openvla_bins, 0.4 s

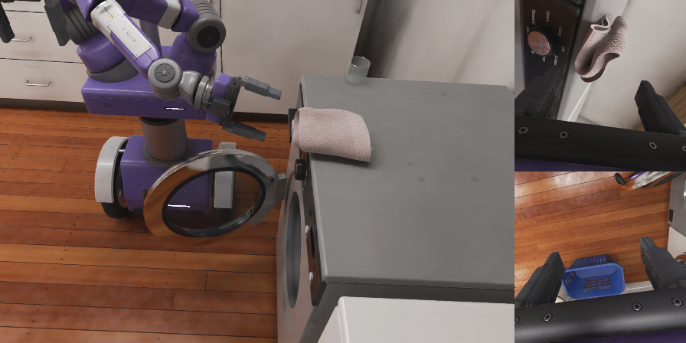R -419 -257 683, -5 68 73, 100 5 2, 94. L 22 -119 771, 95 32 6, 29 -76 -57, 93. Camera 1383, 5 -68 -73

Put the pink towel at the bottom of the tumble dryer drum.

128 128 128 128 128 128 255 132 137 135 159 150 123 252
